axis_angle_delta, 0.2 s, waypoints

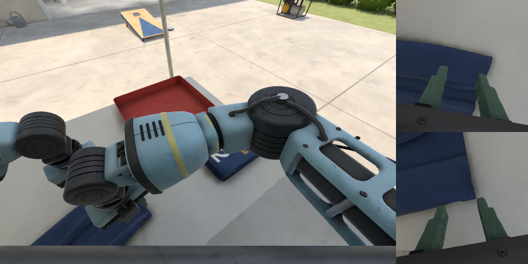R 297 165 84, 0 -1 -100, 72 -69 0, 41. L 382 302 83, 0 -1 -100, 73 -69 0, 40. Base. Head 0 50. Camera 189 0 530, 64 0 -77, 0 -100 0

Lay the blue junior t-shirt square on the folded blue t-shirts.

right position: -0.4 0.6 -1.7; rotation: 0.35 0.05 0.94 0.6
left position: 1.0 -1.1 -1.7; rotation: -0.04 -0.23 0.97 0.6
base: 0.0 0.0 0.0
